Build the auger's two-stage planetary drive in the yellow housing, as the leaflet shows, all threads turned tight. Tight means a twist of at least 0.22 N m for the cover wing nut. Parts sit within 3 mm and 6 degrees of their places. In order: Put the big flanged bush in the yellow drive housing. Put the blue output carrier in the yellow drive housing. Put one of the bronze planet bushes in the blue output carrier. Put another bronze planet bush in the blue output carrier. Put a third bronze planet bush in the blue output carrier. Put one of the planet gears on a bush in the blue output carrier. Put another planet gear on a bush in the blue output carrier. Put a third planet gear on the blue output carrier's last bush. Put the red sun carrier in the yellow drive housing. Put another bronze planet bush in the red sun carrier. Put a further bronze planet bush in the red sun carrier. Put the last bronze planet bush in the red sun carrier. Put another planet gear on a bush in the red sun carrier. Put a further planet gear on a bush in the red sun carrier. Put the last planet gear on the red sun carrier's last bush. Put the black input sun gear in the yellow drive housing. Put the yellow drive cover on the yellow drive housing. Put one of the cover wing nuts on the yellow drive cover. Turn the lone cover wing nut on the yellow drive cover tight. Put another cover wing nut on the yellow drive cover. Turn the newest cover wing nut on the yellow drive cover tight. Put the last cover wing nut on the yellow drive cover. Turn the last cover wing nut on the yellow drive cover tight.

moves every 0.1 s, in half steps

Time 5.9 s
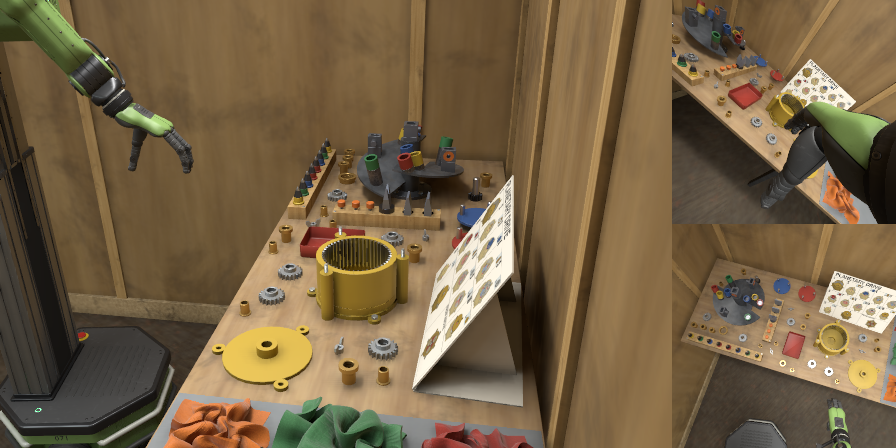C526 R406617568500600500600500502096t515488623i521606624m504606625r487607622e346508547

hold
Rm500498500
Ri498500500m500481499r500489501
Ri496500500m500456485r500458494
Ri495500500m502445462r502437467
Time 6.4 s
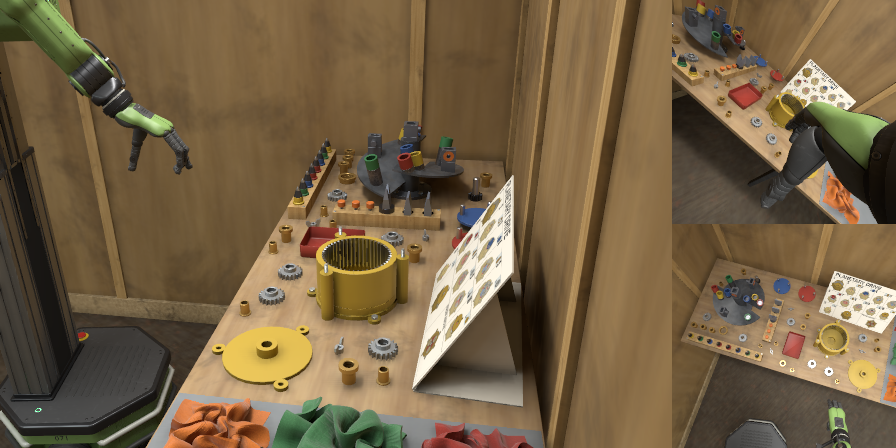C526 R406617568500600500600500502086t515488623i518605624m504572617r487577620e346508547

Rm502459456r503450448
Ri498500500m502483469r502478458
Rr501496479
Rm500499494r500499493
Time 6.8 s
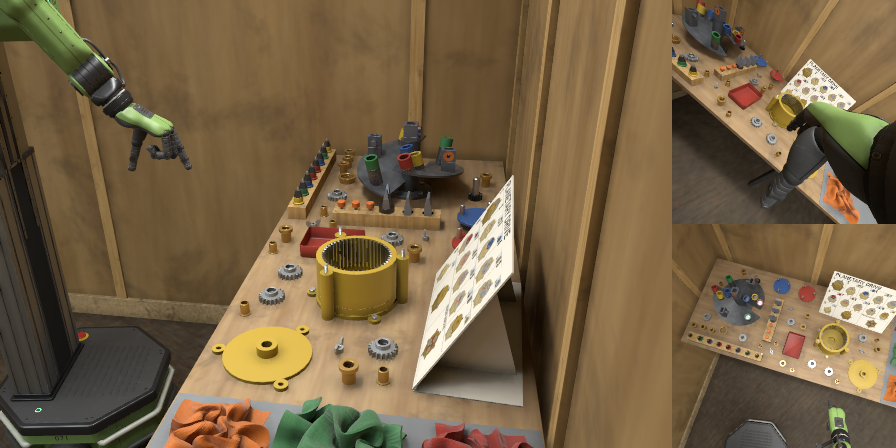C526 R406617568500600500600500502072t515488623i515605624m506544578r490540571e346508547

Rt500501500i500499500m500500496r500500495
R501498492499502496500t500509501i500491501
R503494478495504491500t500513501i500489501r500501498
R501490458492508485500t500506501i500495501
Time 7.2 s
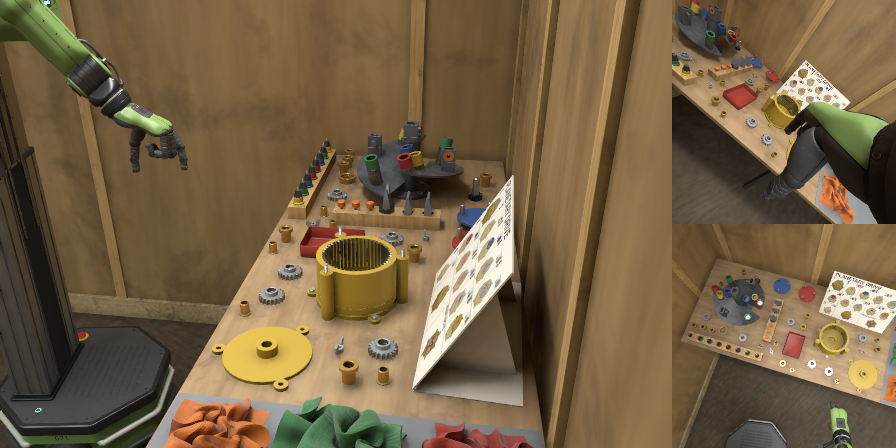C526 R407616565504600498600496500057t515498624i516595625m506544575r490540566e343509545

R498490439488514480500t500516502i500484502m500500498r500500498
R491494430485518478500t500505500i500494500m500500499r500500499
R483502427483522478500t500512501i500488501m500500499
R474512434484526482500t501527497i501475497m500500497r500501498
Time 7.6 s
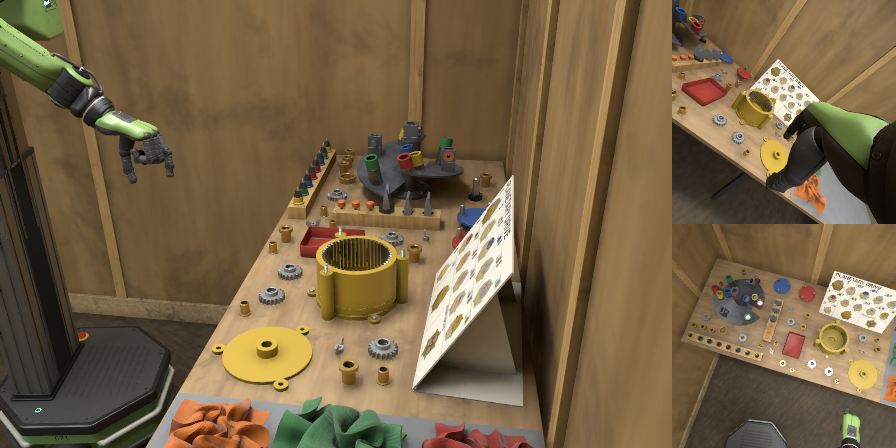C526 R405615549518597486597480487040t515509625i516584626m506544573r490540565e325522538

R469526444486528486500t500502500i500496500m500500501r500500501
R467538461487526492500t500490499i500511499
R466550482490526497500m500500502
R469560506494524503500
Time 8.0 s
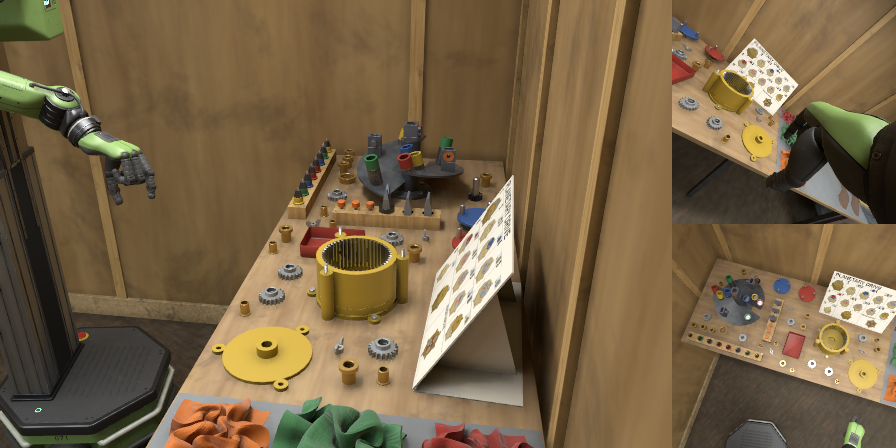C526 R398624542519595474592474470045t515506625i516588626m506544574r490540566e305548540

R474568529499522508500
R483570552503518510500
R489570569508512515500
R498562582510506515500
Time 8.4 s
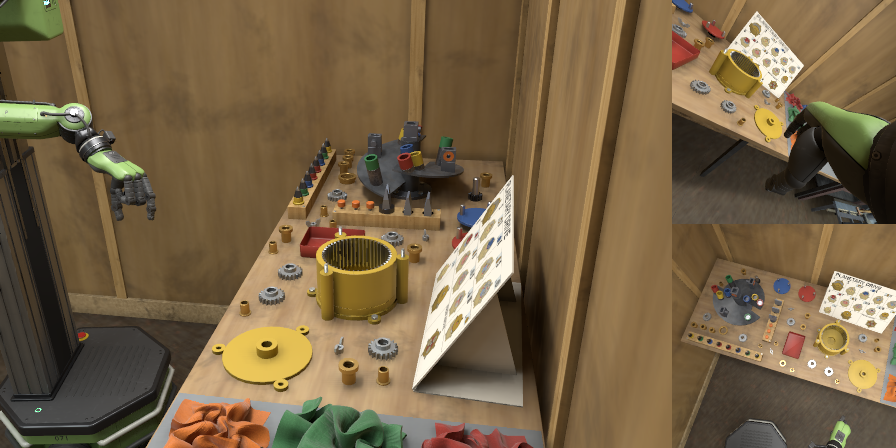C526 R394639554508597476590483459047t515504624i516589625m506544574r490540566e297579557

R502554591512502516500
R508544596514500514500
R511538600514496514500
R515530603515492512500
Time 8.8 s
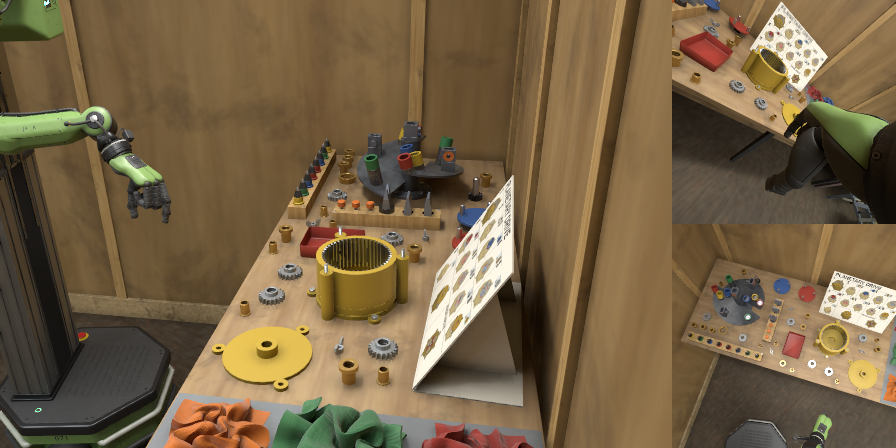C526 R396648574498599486591496459047t515504624i516589625m506544574r490540566e301597577

R519522603515492512500
R520514599515490510500
R520508595515490508500
R516504579511490507500
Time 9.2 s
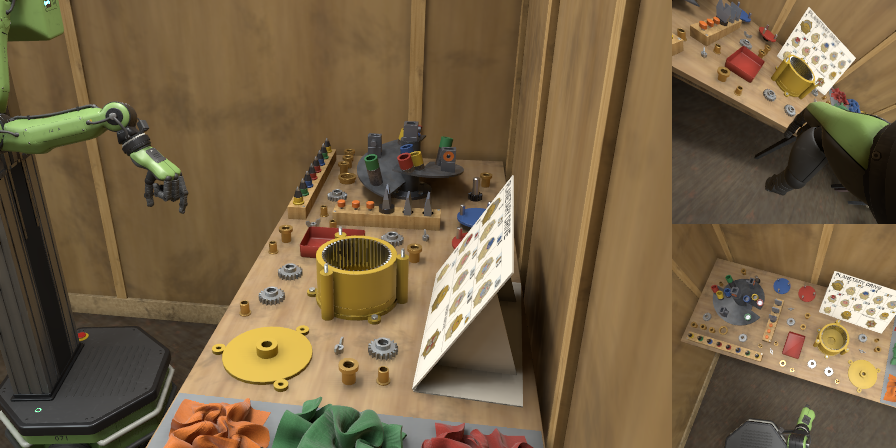C526 R400650595491600496594507466047t515504624i516589625m506544574r490540566e307606594

R511502556509492505500
R506502533
R502500514
hold
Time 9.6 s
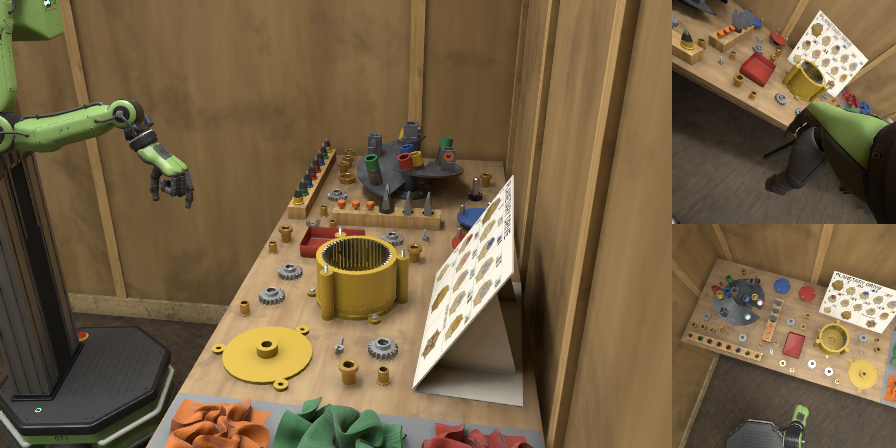C526 R401650600489599498595510469047t515504624i516589625m506544574r490540566e309608601

R500500502500500500500
hold
B503500503
B512500512
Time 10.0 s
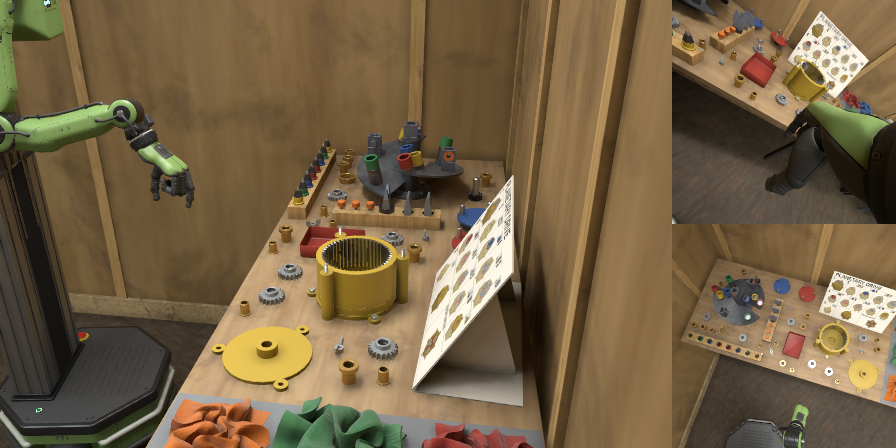C526 R401650601490599498595509470047t515504624i516589625m506544574r490540566e310608601

B523501525
R508502501 B535501538
B545502548
B554503557
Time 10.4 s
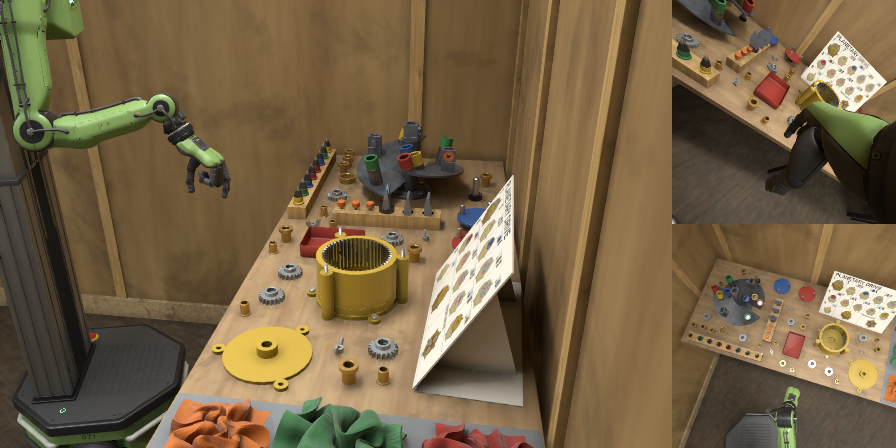C526 R424650616490599497598509481047t515504624i516589625m506544574r490540566e329608604

B561504565
R501500504 B565504567
R501500504 B567504569
B567504571
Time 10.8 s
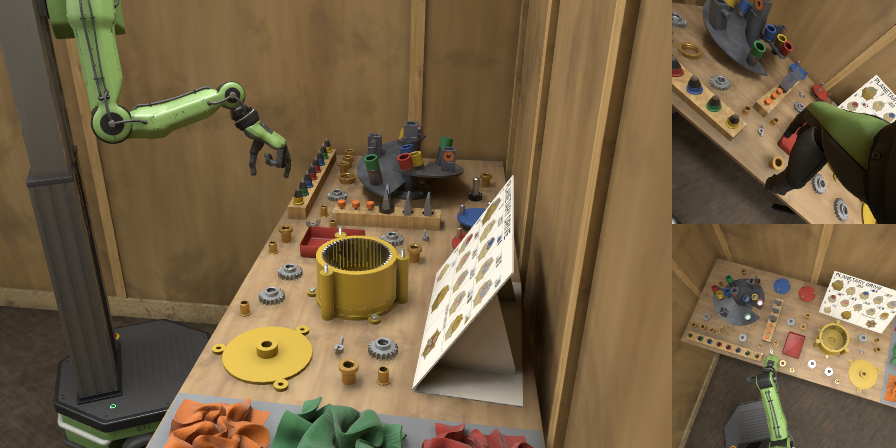C526 R459650647490599495600510501047t515504624i516589625m506544574r490540566e368608616

B565504570
B561504565
B555503558
B547503548
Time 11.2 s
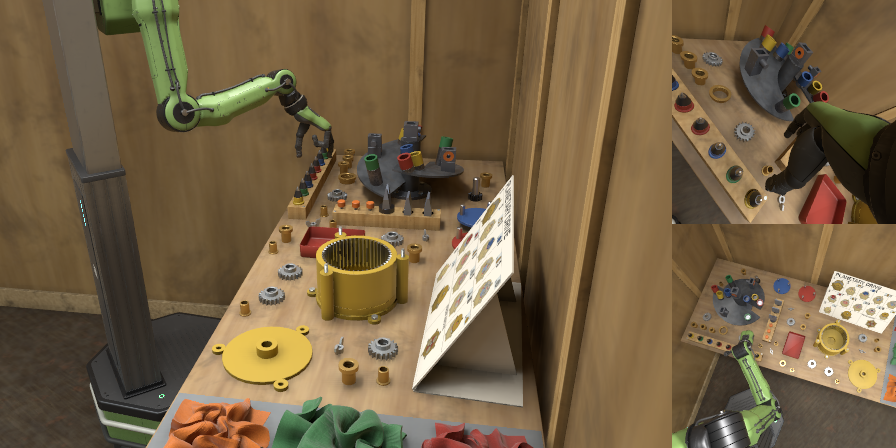C526 R485651681491599493597510520047t515504624i516589625m506544574r490540566e402608634

B537502538
B526501526
R495498495 B513501512
hold
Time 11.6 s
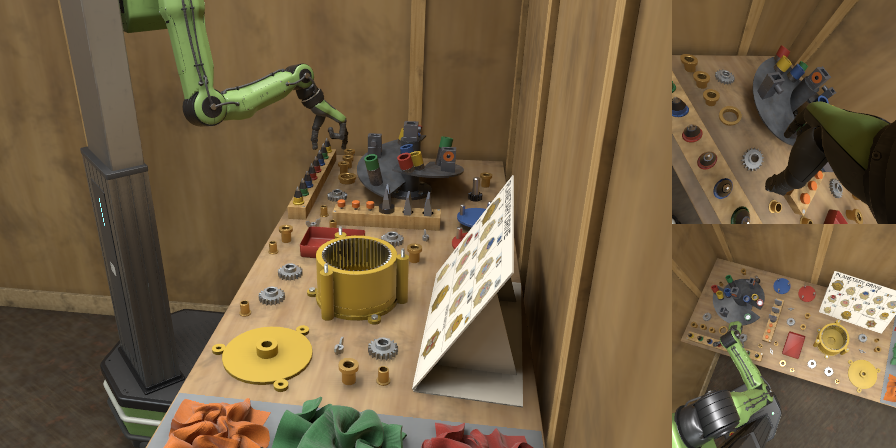C526 R493651694492599493596510526047t515504624i516589625m506544574r490540566e416608644

hold
hold
hold
hold
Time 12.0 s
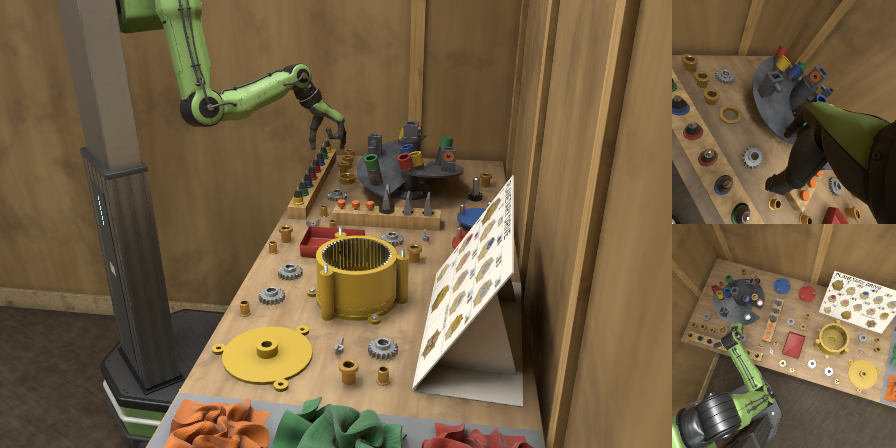C526 R492650694492599493596510526047t515504624i516589625m506544574r490540566e415608644

hold
hold
hold
hold
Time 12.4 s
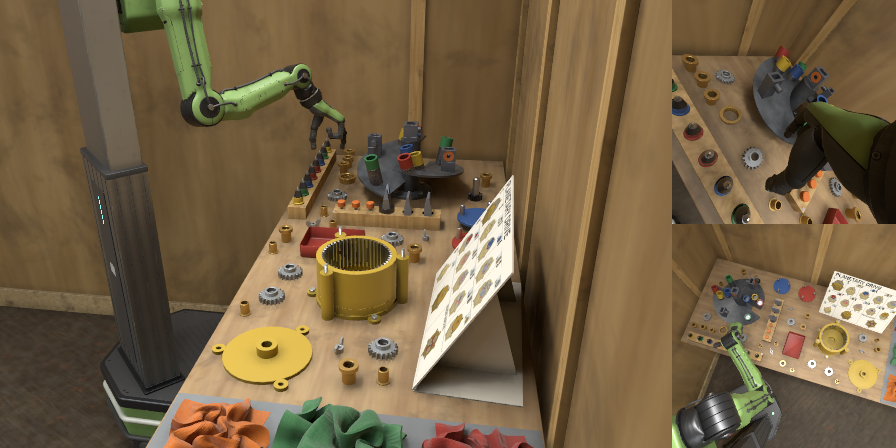C526 R492650694492599493596510526047t515504624i516589625m506544574r490540566e415608644

hold
R508510513498494500500
R517522524498486498500
R525534542497476496500
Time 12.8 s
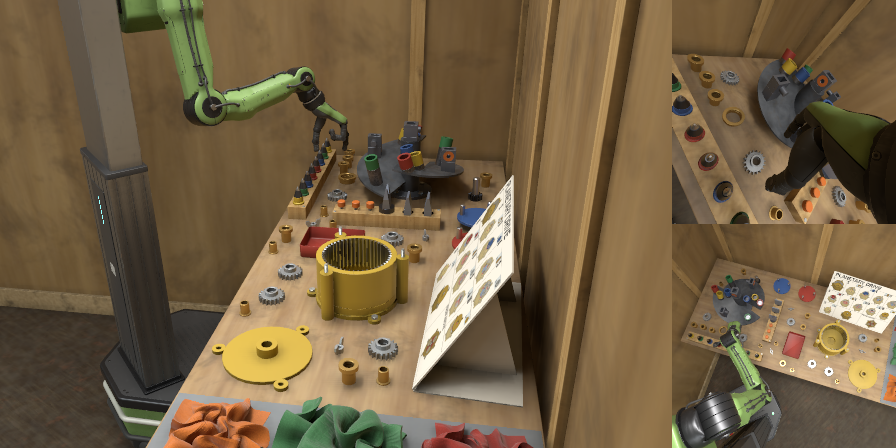C526 R494653697493599491594509533047t515504624i516589625m506544574r490540566e416608647

R531542556497470494500
R534544569497466492500
R531544573495464491500
R525540576495464489500
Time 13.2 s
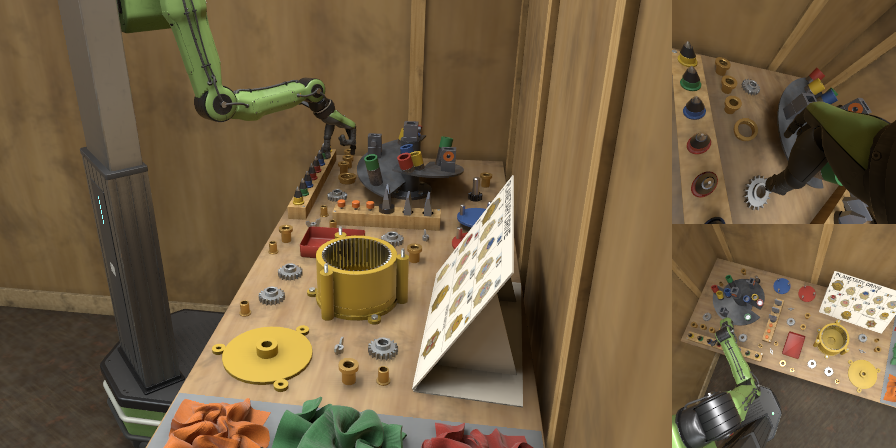C526 R501663711502599487583506555047t515504624i516589625m506544574r490540566e420609659

R520536577495466489500
R515532574498468488500
R511526570498470488500
R507518555497478492500
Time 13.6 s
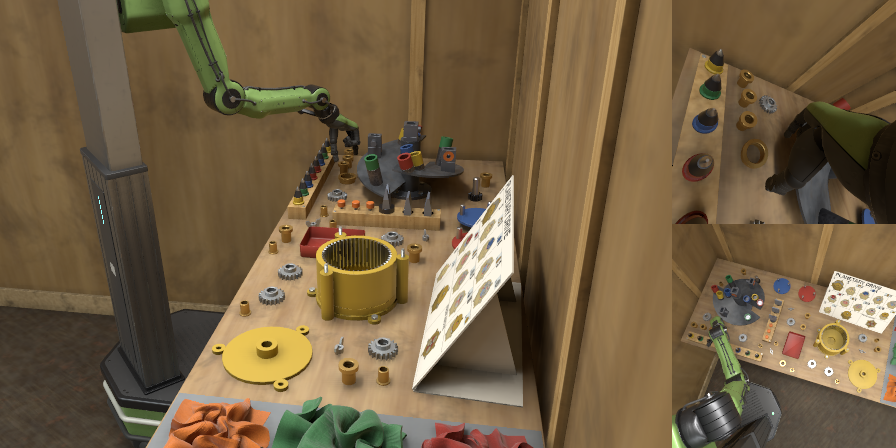C526 R505669726513598486569501572047t515504624i516589625m506544574r490540566e424607672

R503510539499484494500
R499504520
hold
R500500500500500500500
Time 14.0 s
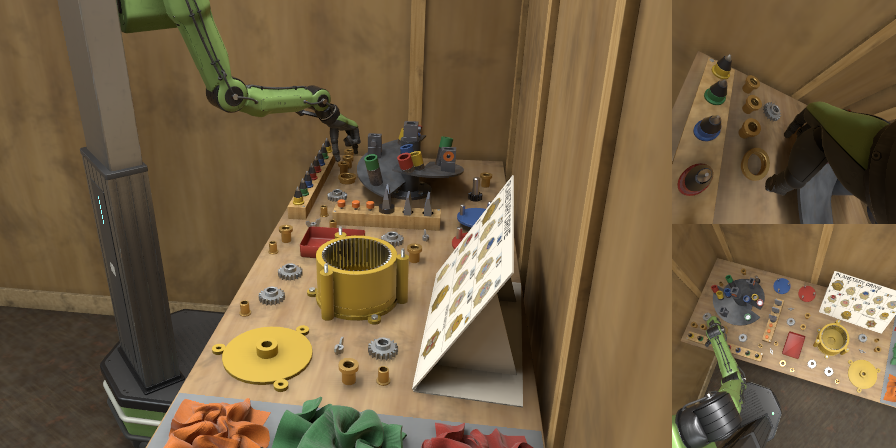C526 R505670730516598486565500576047t515504624i516589625m506544574r490540566e425607675

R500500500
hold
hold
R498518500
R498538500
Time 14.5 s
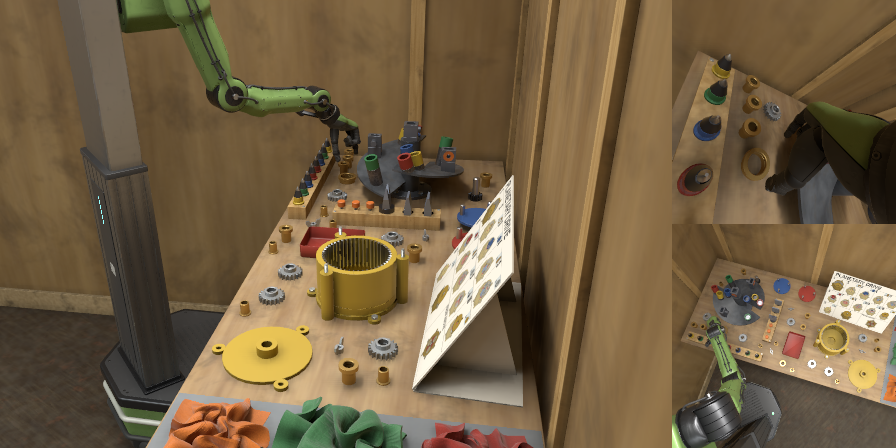C526 R505671730516598486565500576047t515504624i516589625m506544574r490540566e426606676

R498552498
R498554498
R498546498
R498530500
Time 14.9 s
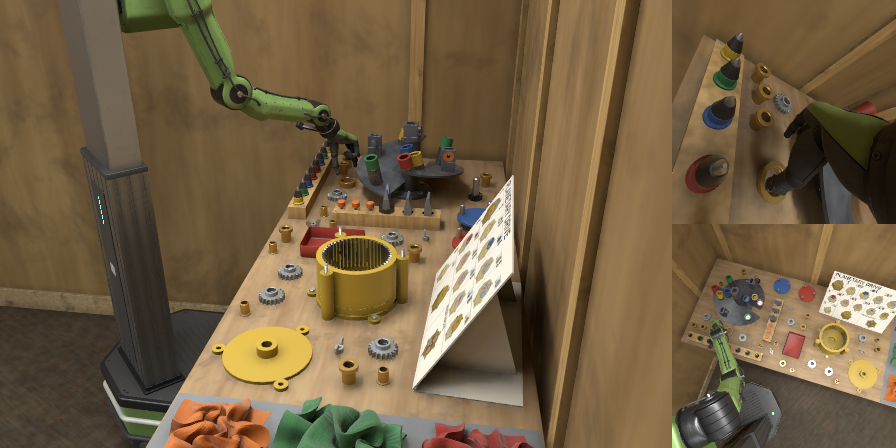C526 R505682730516598486565500576047t515504624i516589625m506544574r490540566e428605678

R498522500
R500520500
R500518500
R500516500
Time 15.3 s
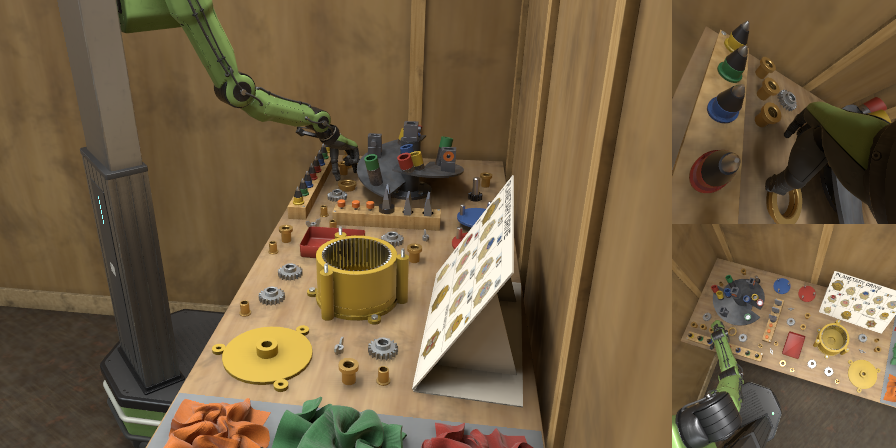C526 R505686730516598486565500576047t515504624i516589625m506544574r490540566e431604679

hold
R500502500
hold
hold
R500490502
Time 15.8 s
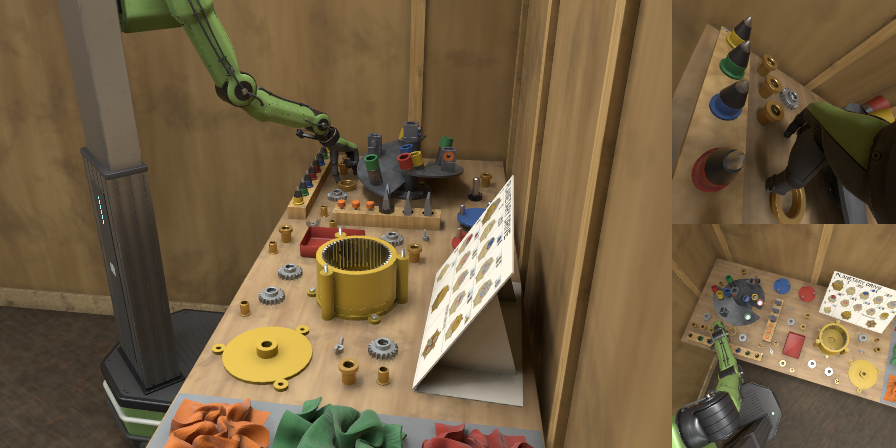C526 R505688730516598486565500576047t515504624i516589625m506544574r490540566e431604679

R500480498
R499476476496500498500
R496482449495498493500
R496492437493498491500
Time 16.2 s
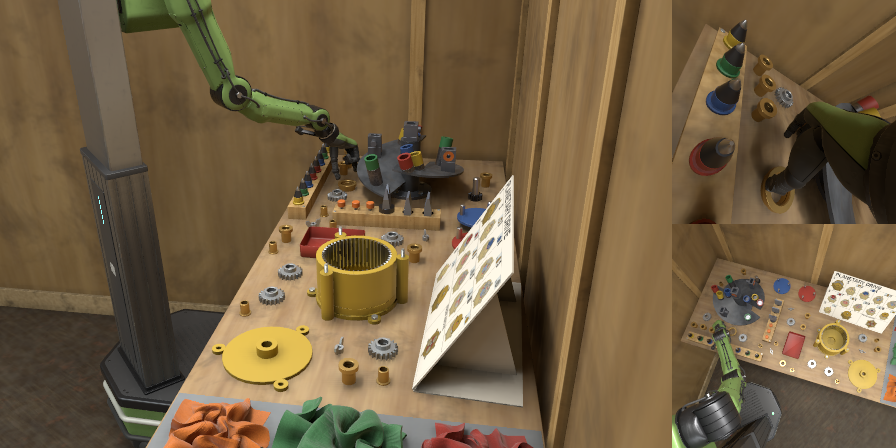C526 R505683725518597484565500576047t515504624i516589625m506544574r490540566e427606674

R496502439493498491500
R497512459
R498518482
R501518494498500500500
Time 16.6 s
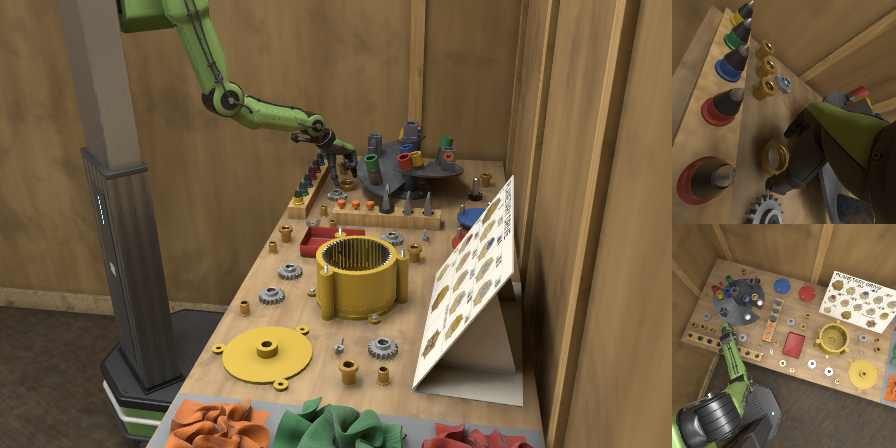C526 R504685716522596482564500576047t515504624i516589625m506544574r490540566e424608668

R502516498
R500510500
hold
hold
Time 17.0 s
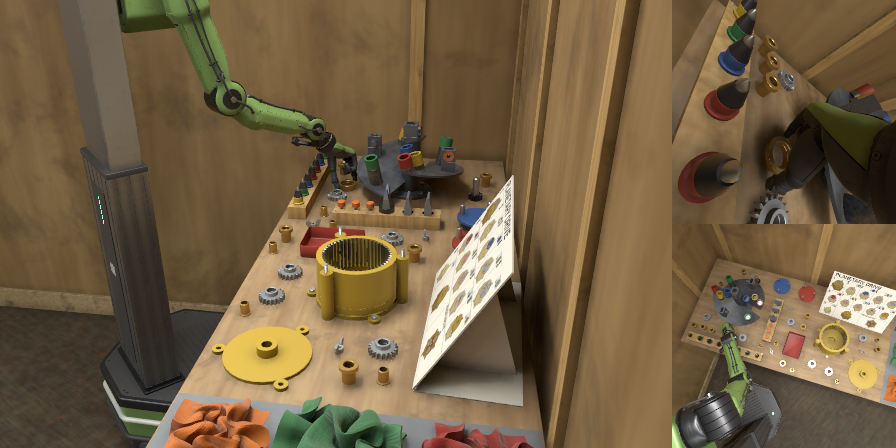C526 R504687715522596481564500577047t515504624i516589625m506544574r490540566e425607669

hold
Rt500505500i500495500
hold
Ri500495500
R500500500t500504500i500495500
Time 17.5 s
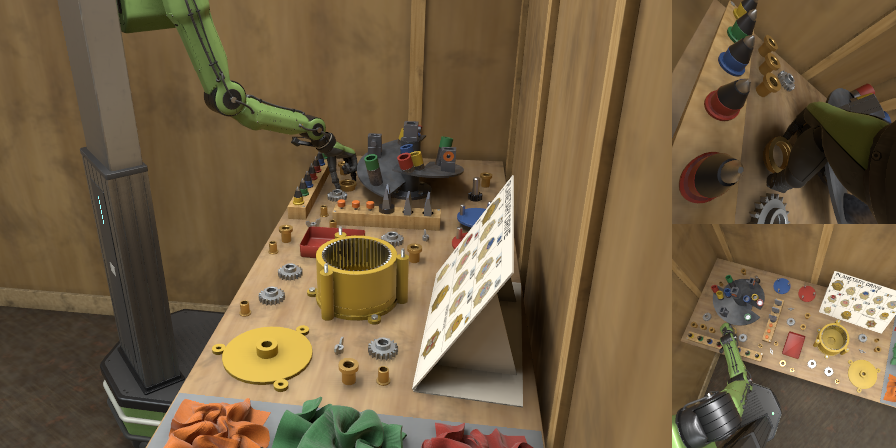C526 R504687715522596481564500577040t515509624i516584625m506544574r490540566e425607669

Rt500504500i500495500
Ri499500500
Rt500503500
Rt500504500i500495500
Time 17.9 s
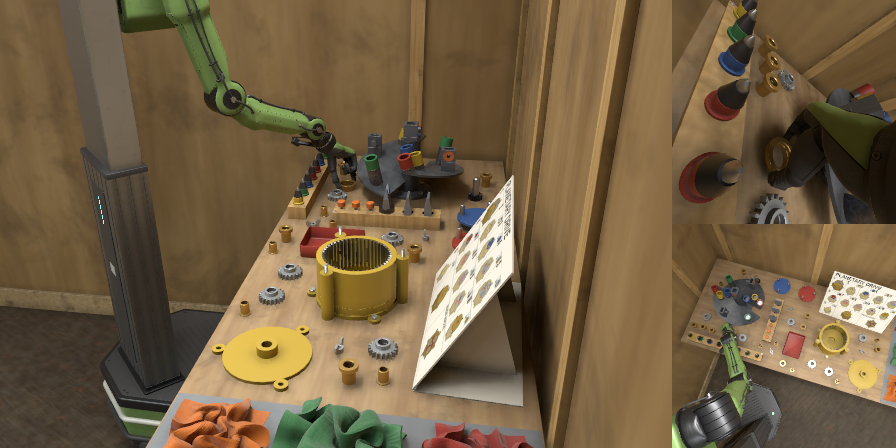C526 R504687715522596481564500577036t515512624i515583626m506544574r490540566e425607669

Rt501514499i502484498m500500497r500500497
Rt501523496i502475495
R500492500t502525495i503475495m500500497r500500497
R500478502t502527494i503474494m500500497r500500497
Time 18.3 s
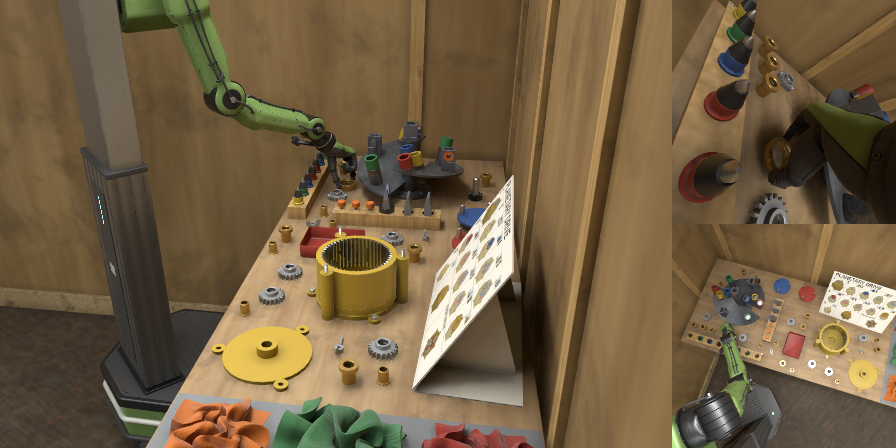C526 R504686715522596481564500577033t515514624i516579625m506544571r490540563e425608669

R502454502m500500497
R506428503i502473494m500500497r500500497
R509404505500502498500m500500497r500501497
R509394505
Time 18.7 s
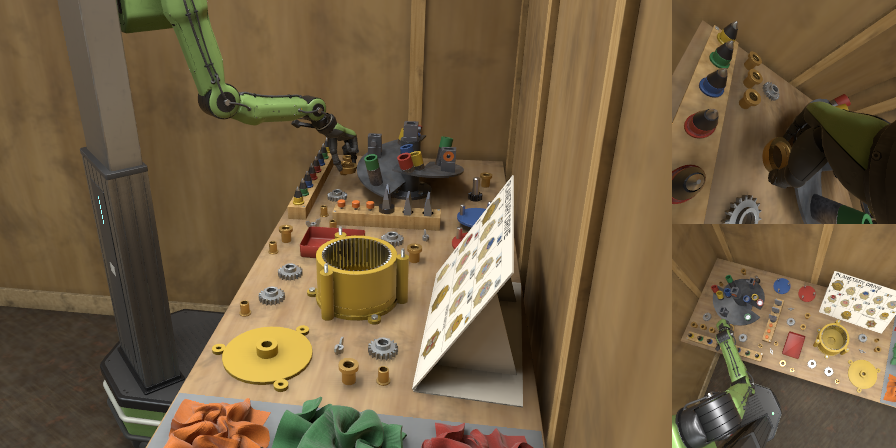C526 R505670716522596481565500576033t515514624i516579625m506544567r490541559e422608666

R506392503500504500500m500500497r500501497
R500392498
R500404482500508502500m500500497r500501498
R507424459499518506500
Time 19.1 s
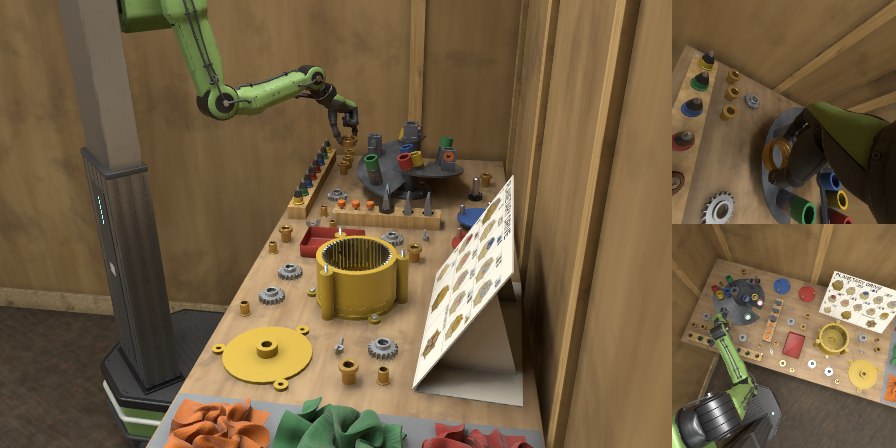C526 R506649714520596480569501573033t515514624i516579625m506544564r490542556e421609663

R516454438497528510500
R528478427497534510500
R534490424497536510500
R534492424497538508500
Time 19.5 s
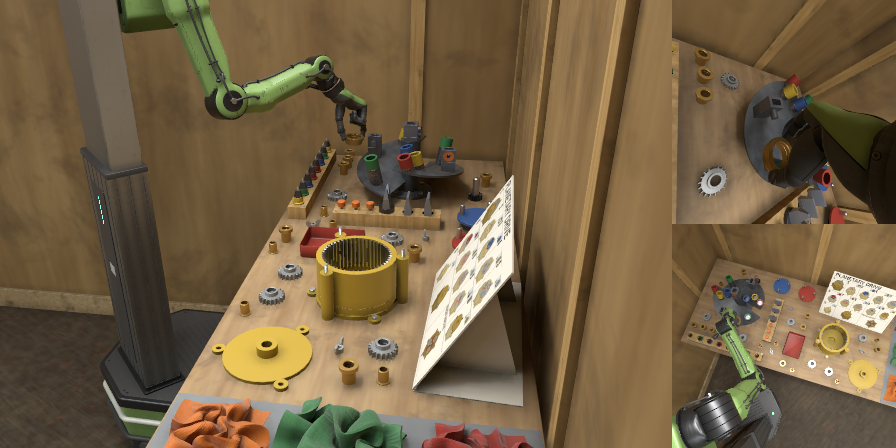C526 R511645699508596475584507554033t515514624i516579625m506544563r490542556e428607655

R532490425497538506500
R530486425498538504500
R529482427498536502500
R529480431498534500500
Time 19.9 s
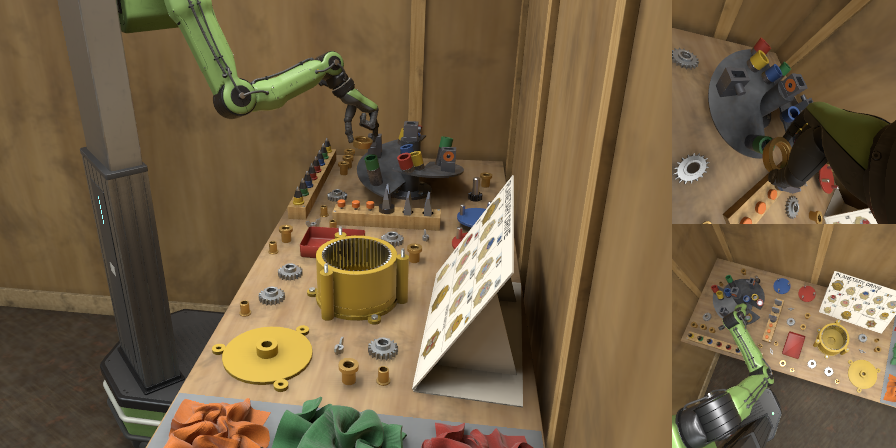C526 R517642683498596473595510529033t515514624i516579625m506544563r490542556e435603646

R523482445498528498500
R515486460498520498500
R509490475498512500500
Rt503527495m500501500r500501500
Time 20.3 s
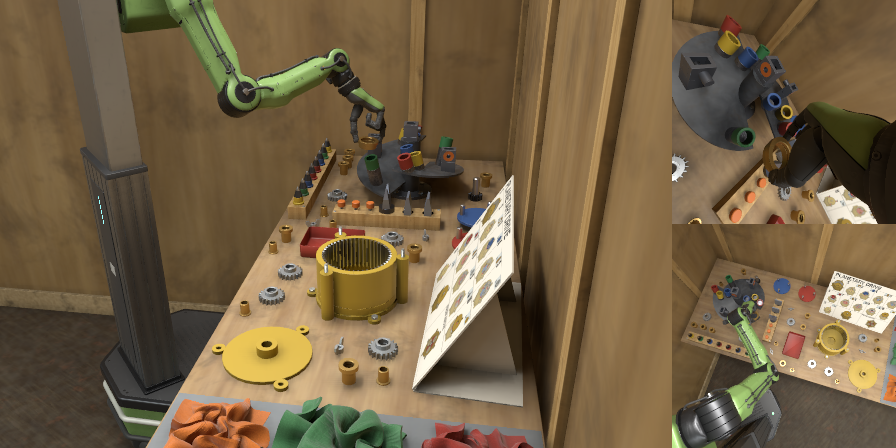C526 R520640676495596472598510516033t515514624i516579625m506544563r490542556e439600642

R500498498
hold
hold
B501500497
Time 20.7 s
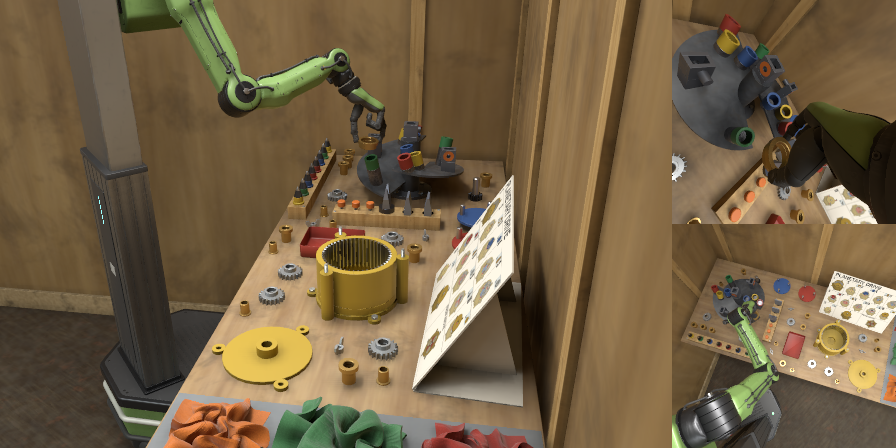C526 R520640676495596472598510516033t516514624i516579625m506545563r490543556e439600641

B505500488
B511500474
B517499458
R502502500 B521499442
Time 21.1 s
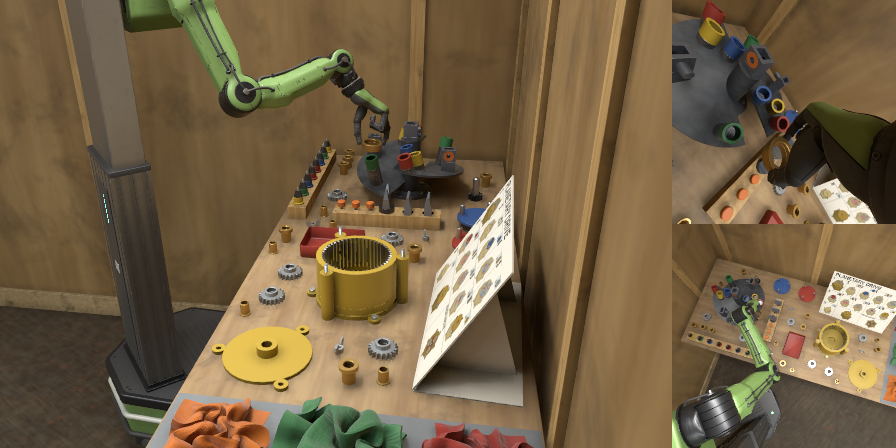C526 R523640668493596472599510510033t516514624i516579625m506545563r490543556e440600640

B525498430
R498500498 B529497420
R498498498 B532497413
B533496411
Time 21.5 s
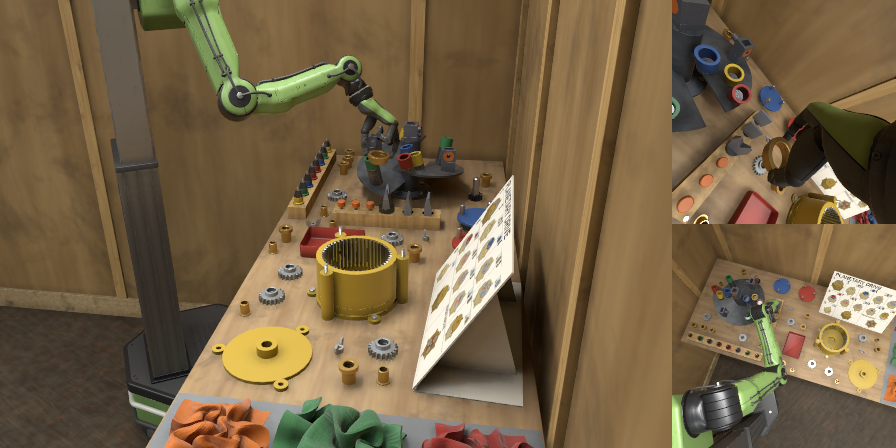C526 R526640643488596474599510490033t516514624i516579625m506545563r490543556e440600632

B534496410
B534496412
B532496418
B529496425
